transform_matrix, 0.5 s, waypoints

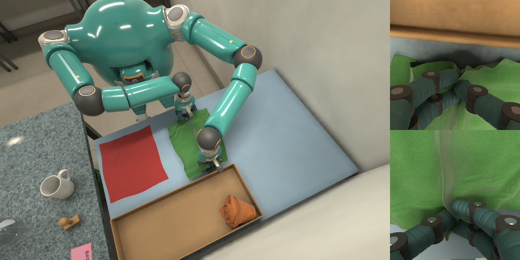R 332 175 46, 1 -2 -100, 19 -98 2, 0, tips 0 -8 145, 12 4 147, -12 3 146. L 568 217 46, 0 3 -100, 20 -98 -3, 0, tips 0 8 145, 12 -5 146, -12 -2 147. Base. Camera 804 137 833, -44 7 -89, 25 97 -5
right matrix: 0.982 0.187 0.009 0.332 0.187 -0.982 -0.019 0.175 0.006 0.020 -1.000 0.046; gripper: 0.000; thumb: 0.000 -0.008 0.145; index: 0.012 0.004 0.147; middle: -0.012 0.003 0.146
left matrix: 0.980 0.201 -0.004 0.568 0.201 -0.979 0.027 0.217 0.001 -0.027 -1.000 0.046; gripper: 0.000; thumb: 0.000 0.008 0.145; index: 0.012 -0.005 0.146; middle: -0.012 -0.002 0.147
base: 0.000 0.000 0.000

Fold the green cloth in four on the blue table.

right matrix: 0.983 0.181 0.006 0.330 0.181 -0.983 -0.023 0.175 0.002 0.024 -1.000 0.056; thumb: 0.000 0.008 0.137; index: 0.012 -0.009 0.140; middle: -0.012 -0.009 0.141
left matrix: 0.982 0.191 -0.002 0.566 0.191 -0.981 0.026 0.216 0.003 -0.025 -1.000 0.056; gripper: 0.001; thumb: 0.000 -0.009 0.137; index: 0.012 0.008 0.140; middle: -0.012 0.011 0.140
